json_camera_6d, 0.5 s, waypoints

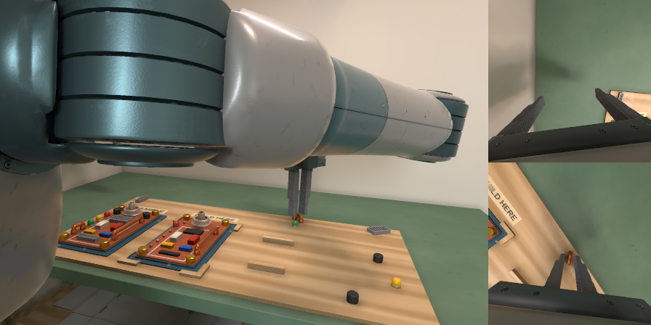R 142 126 845, -3 98 20, 86 -8 51, 24. L -480 -5 1033, -3 98 20, 100 4 -5, 128. Base. Camera 328, 3 -98 -20
{"right": {"position": [0.142, 0.126, 0.845], "rotation": [-0.514, -0.185, 0.838, 0.858, -0.079, 0.508], "gripper": 0.024}, "left": {"position": [-0.480, -0.005, 1.033], "rotation": [0.052, -0.203, 0.978, 0.998, 0.036, -0.046], "gripper": 0.128}, "base": [0.000, 0.000, 0.000]}

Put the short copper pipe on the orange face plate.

{"right": {"position": [0.144, 0.134, 0.844], "rotation": [-0.501, -0.186, 0.845, 0.865, -0.082, 0.495], "gripper": 0.024}, "left": {"position": [-0.480, -0.005, 1.033], "rotation": [0.052, -0.203, 0.978, 0.998, 0.035, -0.046], "gripper": 0.128}, "base": [0.000, 0.000, 0.001]}
